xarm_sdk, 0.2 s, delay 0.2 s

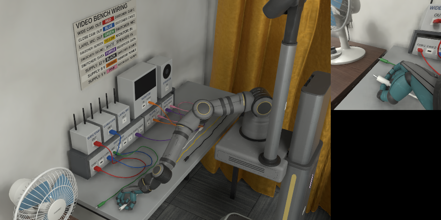R 377 581 0, 0 62 -79, 100 0 0, 5, tips 15 27 91, 15 52 92, 5 36 61. Base. Camera -390 1476 1174, 46 -72 -52, -85 -53 0
arm.set_servo_cartesian([377.0, 581.1, -0.5, 180.0, -38.1, 90.2])
arm.set_gripper_position(50)
arm.move_thumb(14.6, 26.8, 90.8)
arm.move_index(14.8, 51.9, 92.2)
arm.move_middle(5.1, 36.4, 61.5)
base.move(0.0, 0.0, 0.0)

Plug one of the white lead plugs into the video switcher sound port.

arm.set_servo_cartesian([376.8, 581.6, -1.2, 180.0, -38.1, 90.2])
arm.set_gripper_position(12)
arm.move_thumb(14.5, 28.1, 89.0)
arm.move_index(15.3, 46.2, 89.8)
arm.move_middle(4.8, 36.6, 62.7)
base.move(0.1, 0.1, 0.0)
